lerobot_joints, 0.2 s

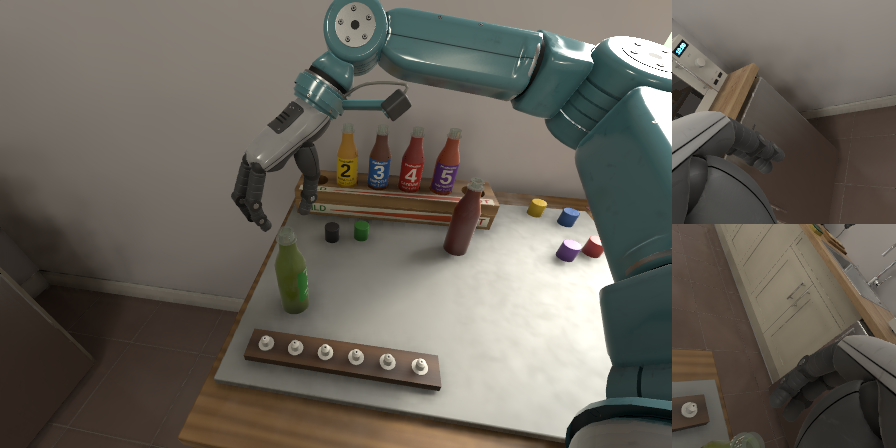R joints -52 125 81 101 131 -67 -42, 492 -178 213, 0 5 -100, 9 99 5, 43, tips 15 18 124, 24 76 125, 7 75 126. L joints 124 84 -57 118 96 -105 34, 402 398 323, 0 0 -100, -100 0 0, 96, tips 15 12 123, 21 -106 124, 4 -106 125. Torso joints 184. Base. Head -36 39. Camera 193 -50 447, 63 -45 -63, -58 -81 0
{"right_j1.pos": -51.9, "right_j2.pos": 124.7, "right_j3.pos": 81.3, "right_j4.pos": 101.5, "right_j5.pos": 131.5, "right_j6.pos": -67.2, "right_j7.pos": -42.4, "right_grip.pos": 44, "right_thumb_x.pos": 15.2, "right_thumb_y.pos": 18.0, "right_thumb_z.pos": 124.3, "right_index_x.pos": 24.1, "right_index_y.pos": 75.7, "right_index_z.pos": 125.1, "right_middle_x.pos": 6.6, "right_middle_y.pos": 75.4, "right_middle_z.pos": 125.6, "left_j1.pos": 124.1, "left_j2.pos": 84.3, "left_j3.pos": -56.8, "left_j4.pos": 117.7, "left_j5.pos": 96.2, "left_j6.pos": -105.0, "left_j7.pos": 33.8, "left_grip.pos": 100, "left_thumb_x.pos": 15.2, "left_thumb_y.pos": 12.0, "left_thumb_z.pos": 123.1, "left_index_x.pos": 21.2, "left_index_y.pos": -105.7, "left_index_z.pos": 124.2, "left_middle_x.pos": 4.1, "left_middle_y.pos": -106.2, "left_middle_z.pos": 125.3, "t1.pos": 183.9, "forward.pos": 0.0, "left.pos": 0.0, "turn_left.pos": 0.0, "pan.pos": -35.5, "tilt.pos": 38.7}

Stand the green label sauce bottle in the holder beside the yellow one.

{"right_j1.pos": -51.8, "right_j2.pos": 124.4, "right_j3.pos": 79.5, "right_j4.pos": 102.2, "right_j5.pos": 131.4, "right_j6.pos": -65.7, "right_j7.pos": -43.2, "right_grip.pos": 44, "right_thumb_x.pos": 15.3, "right_thumb_y.pos": 18.2, "right_thumb_z.pos": 124.3, "right_index_x.pos": 24.1, "right_index_y.pos": 75.7, "right_index_z.pos": 125.0, "right_middle_x.pos": 6.5, "right_middle_y.pos": 75.4, "right_middle_z.pos": 125.6, "left_j1.pos": 124.3, "left_j2.pos": 84.2, "left_j3.pos": -56.7, "left_j4.pos": 117.6, "left_j5.pos": 96.2, "left_j6.pos": -105.2, "left_j7.pos": 33.8, "left_grip.pos": 100, "left_thumb_x.pos": 15.2, "left_thumb_y.pos": 12.0, "left_thumb_z.pos": 123.1, "left_index_x.pos": 21.2, "left_index_y.pos": -105.7, "left_index_z.pos": 124.2, "left_middle_x.pos": 4.1, "left_middle_y.pos": -106.2, "left_middle_z.pos": 125.3, "t1.pos": 183.1, "forward.pos": -0.2, "left.pos": 0.1, "turn_left.pos": 0.0, "pan.pos": -35.5, "tilt.pos": 38.7}
